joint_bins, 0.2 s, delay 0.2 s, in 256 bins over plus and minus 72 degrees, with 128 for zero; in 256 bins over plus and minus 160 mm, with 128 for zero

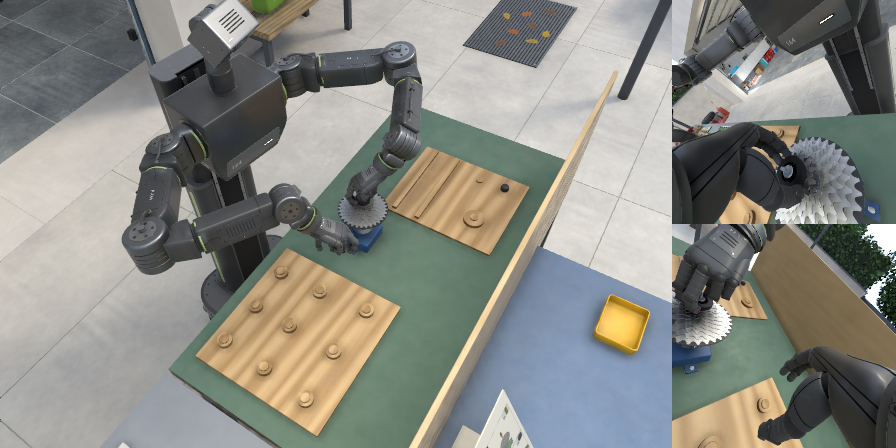R joints 100 47 -91 112 -98 60 -151, 514 -91 211, 0 0 -100, 76 65 0, 60, tips 12 3 105, 20 76 105, 5 76 105, -8 34 55, -18 33 50. L joints 101 43 -101 100 133 -71 -72, 440 97 175, -1 -1 -100, 50 86 -1, 34, tips 13 -16 104, 20 -63 105, 5 -63 105, -8 -34 48, -18 -35 43. Torso joints 716. Base. Camera 1067 -626 1259, -45 44 -78, 74 67 -4

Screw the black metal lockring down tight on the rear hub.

128 128 128 128 128 128 128 188 128 128 128 128 128 128 128 128 128 128 128 128 128 128 128 128 128 128 128 128 128 128 60 128 128 128 128 128 128 128 128 128 128 128 128 128 128 128 128 128 128 128
